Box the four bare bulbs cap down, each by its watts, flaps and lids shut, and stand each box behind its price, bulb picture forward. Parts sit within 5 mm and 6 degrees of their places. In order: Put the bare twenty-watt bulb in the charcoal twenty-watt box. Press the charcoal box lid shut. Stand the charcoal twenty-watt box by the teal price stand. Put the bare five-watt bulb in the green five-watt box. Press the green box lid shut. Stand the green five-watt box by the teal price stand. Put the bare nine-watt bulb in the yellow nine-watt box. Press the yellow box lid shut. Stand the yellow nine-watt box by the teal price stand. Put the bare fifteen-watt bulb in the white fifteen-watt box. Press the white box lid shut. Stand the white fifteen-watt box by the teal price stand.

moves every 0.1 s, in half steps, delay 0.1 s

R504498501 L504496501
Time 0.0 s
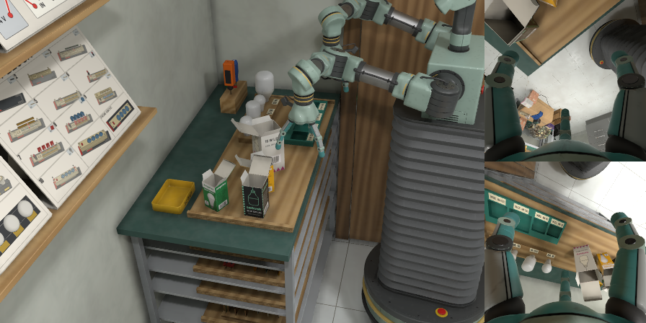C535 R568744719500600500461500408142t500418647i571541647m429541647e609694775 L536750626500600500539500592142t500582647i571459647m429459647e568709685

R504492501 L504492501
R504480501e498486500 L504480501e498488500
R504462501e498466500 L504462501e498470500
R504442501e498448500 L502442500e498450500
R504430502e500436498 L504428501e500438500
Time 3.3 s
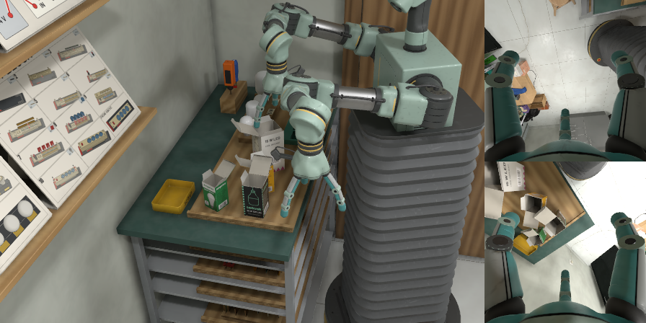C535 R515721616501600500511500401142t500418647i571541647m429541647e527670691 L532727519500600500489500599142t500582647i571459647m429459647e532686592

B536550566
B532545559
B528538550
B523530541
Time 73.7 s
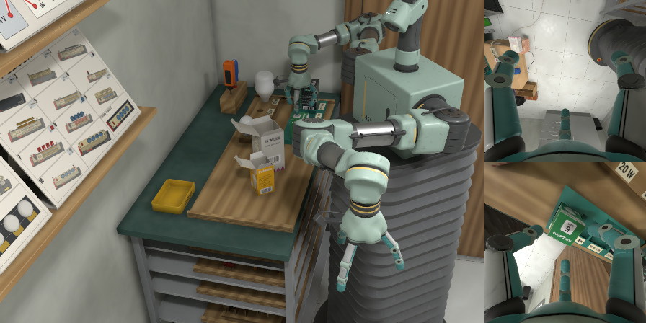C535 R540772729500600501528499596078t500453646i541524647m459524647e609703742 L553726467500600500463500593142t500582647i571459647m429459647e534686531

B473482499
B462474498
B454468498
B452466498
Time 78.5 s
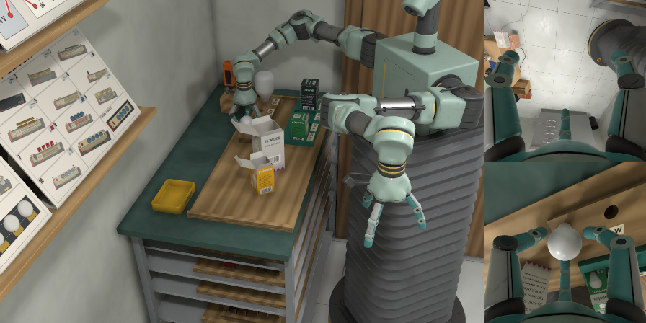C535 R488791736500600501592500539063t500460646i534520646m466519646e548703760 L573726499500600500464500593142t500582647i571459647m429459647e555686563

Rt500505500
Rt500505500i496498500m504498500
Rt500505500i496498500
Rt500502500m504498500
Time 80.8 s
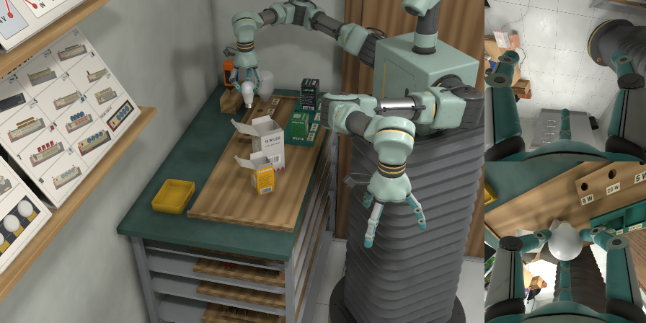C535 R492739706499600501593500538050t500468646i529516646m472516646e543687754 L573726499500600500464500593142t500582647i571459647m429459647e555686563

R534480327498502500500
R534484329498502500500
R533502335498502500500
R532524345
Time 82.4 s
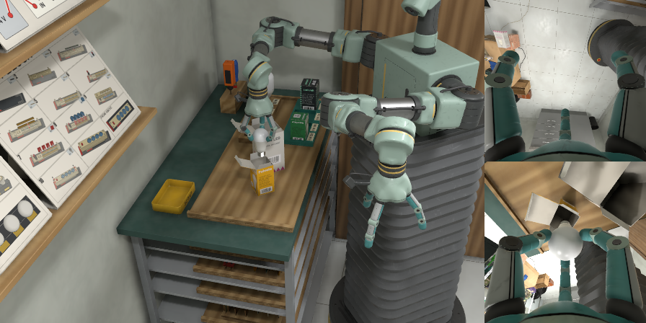C535 R501757651500600500594500535050t500468646i529516646m472516646e518692720 L573726499500600500464500593142t500582647i571459647m429459647e555686563

R501594496
R502590498
R504578499e495538489
R504560501e497528492
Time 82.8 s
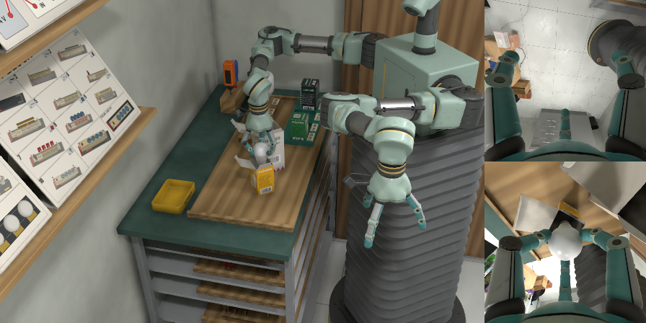C535 R501771651500600500593500537050t500468646i529516646m472516646e517700719 L573726499500600500464500593142t500582647i571459647m429459647e554686563

R504544501e497526490
R504526501e497520490
hold
hold
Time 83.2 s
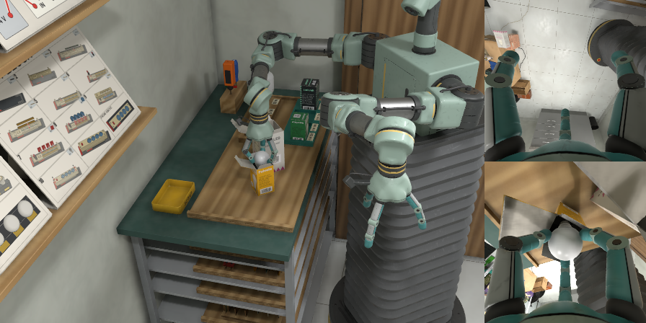C535 R501779651500600500593500537050t500468646i529516646m472516646e517704718 L573726499500600500464500593142t500582647i571459647m429459647e554686563

R502500500
hold
hold
hold
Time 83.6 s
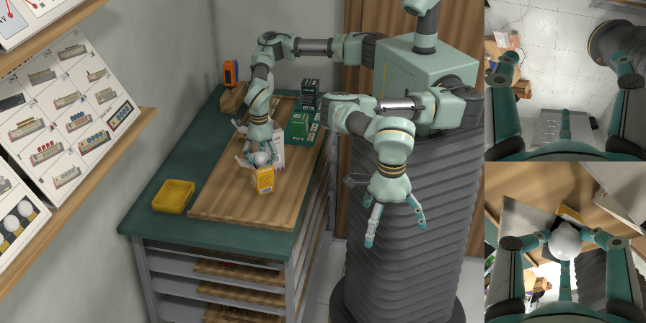C535 R501779651500600500593500537050t500468646i529516646m472516646e517705718 L573726499500600500464500593142t500582647i571459647m429459647e554686563

hold
Rt500504499i495497499m505497499
Rt500501500i499500500m501500500
R502486500t500499500i501500500m499500500
R502468500
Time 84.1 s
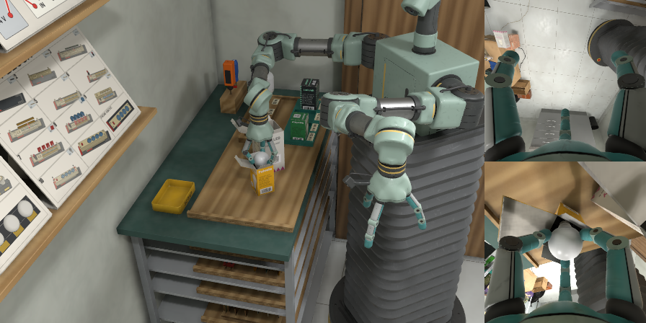C535 R501779651500600500593500537051t500467646i530517646m471517646e517705718 L573726499500600500464500593142t500582647i571459647m429459647e554686563

R489452495502500496500t500499500
R468444486503500490500i500500499m499500500
R441450474506500483500t500498500i501501500m498501500
R420466466509500477500i502501500m499501500
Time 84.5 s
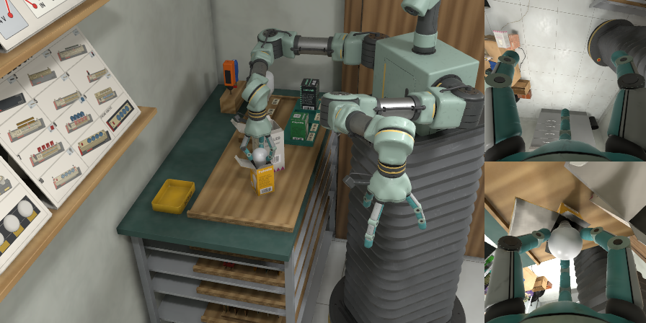C535 R499774650502600501593498537054t500465646i531517646m470517646e516702717 L573726499500600500464500593142t500582647i571459647m429459647e554686563

R418484463511500475500t500498500i501501500m499501500
R429500469509500479500i501501500m499501500
R450504478506500487500t500499500
Rt500499500
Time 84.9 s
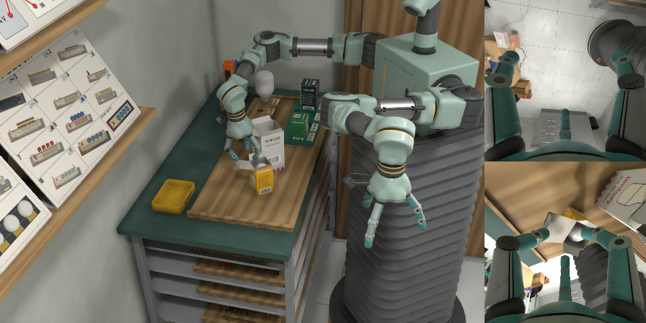C535 R487770645515599506592484537057t500463646i532518646m468518646e513699703 L573726499500600500464500593142t500582647i571459647m429459647e554686563

hold
R500496502500500500500
hold
hold
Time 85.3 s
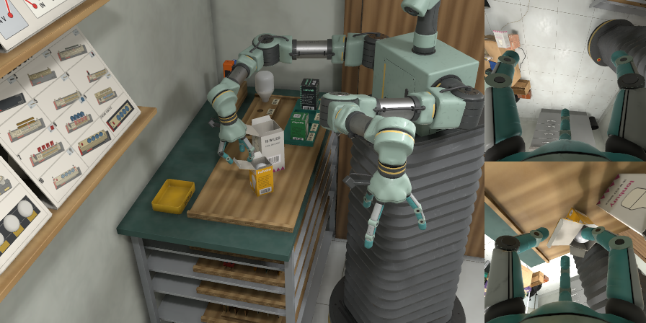C535 R484771644518598507591481536058t500463647i532518646m468518646e512699698 L573726499500600500464500593142t500582647i571459647m429459647e554686563

R502498498
hold
hold
R504498501
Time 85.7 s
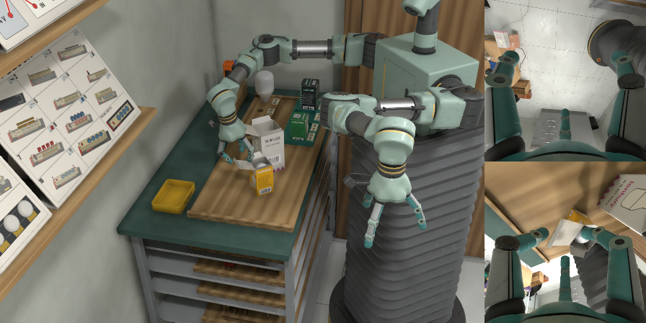C535 R483771644518598507591481536058t500463647i532518646m468519646e512699698 L573726499500600500464500593142t500582647i571459647m429459647e554686563

R504498502
hold
hold
hold
R502508500503498492500
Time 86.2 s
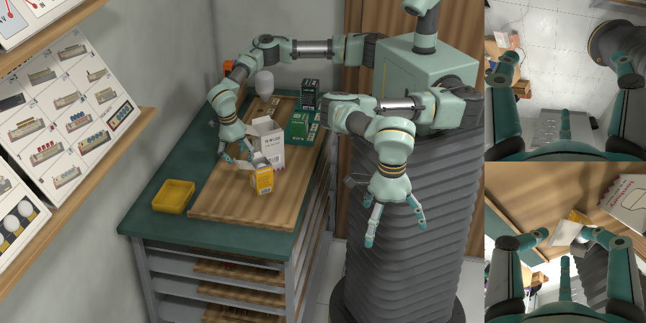C535 R483771644518598507591481536058t500463647i532518646m468519646e512699698 L573726499500600500464500593142t500582647i571459647m429459647e554686563

R504518499508496485500
R508532499511496475500
R514540502514496471500
R522542505511498473500
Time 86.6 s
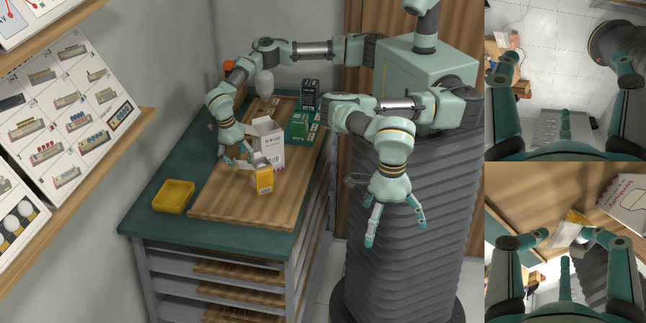C535 R484774644524596510589474537058t500463647i532518646m468519646e511700693 L573726499500600500464500593142t500582647i571459647m429459647e554686563

R525536507509498479500
R521522509
R515508506503500494500t500499500i502501501m498501500
R511488505
